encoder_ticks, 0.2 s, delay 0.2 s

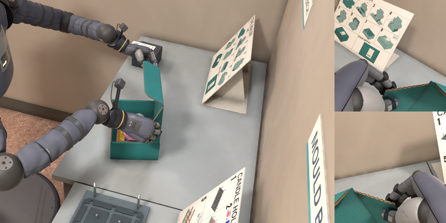R joints 55 61 -61 115 29 -50 118, 618 -215 951, 46 63 -62, 81 -59 1, 0, tips 15 40 125, 21 54 125, 4 54 126, -12 54 122, -28 51 110. L joints 51 40 -53 111 23 -63 112, 632 99 953, 42 -67 -62, -85 -53 0, 0, tips 14 -41 124, 24 -53 125, 6 -55 127, -10 -43 56, -22 -42 51. Torso joints 631. Base. Camera 467 -1248 1838, 14 77 -62, 99 -9 11
2676,2742,1355,3352,2384,1476,3394,0,15,40,125,21,54,125,4,54,126,-12,54,122,-28,51,110,2630,2500,1440,3312,2309,1328,3321,0,14,-41,124,24,-53,125,6,-55,127,-10,-43,56,-22,-42,51,631,0,0,2048

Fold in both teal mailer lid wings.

2640,2617,1357,3440,2175,1152,3590,0,16,52,120,20,49,123,5,49,124,-12,49,120,-28,51,110,2600,2367,1406,3359,2076,1067,3488,0,16,-52,120,23,-50,123,5,-44,121,-11,-42,56,-22,-42,51,631,0,0,2048
